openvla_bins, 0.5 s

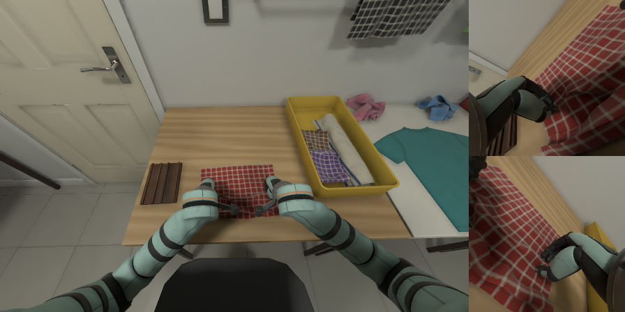R 117 127 578, 0 59 81, -7 -80 59, 16, tips 13 26 103, 17 54 104, 4 55 104. L -77 135 574, -1 58 81, 14 80 -58, 3, tips 14 -35 102, 17 -49 103, 3 -51 104. Base. Head 0 46. Camera 552, 0 -60 -80

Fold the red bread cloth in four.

128 127 127 128 128 128 100 128 126 129 128 129 128 127 130 128 128 126 126 129 128 128 25 128 128 128 128 128 128 128 129 128 128 128 128 128 128
